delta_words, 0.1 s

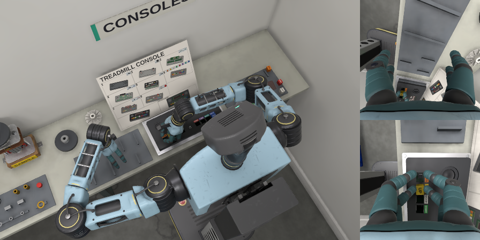R -57 1371 491, -33 93 -18, -47 0 88, 12, tips 19 -14 131, 19 14 131, -19 15 131, -19 -15 131. L -289 1304 397, 0 100 0, -68 0 73, 112, tips 19 66 131, 19 -66 131, -19 -66 131, -19 66 131. Base. Camera 1435, 0 92 38, 100 0 0

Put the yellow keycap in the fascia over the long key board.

R right 0 open 1t500499500i500500500m500489495r500511496 L right 0 tipaway 0t500500500i500500500m500500500r500499501 B500500500
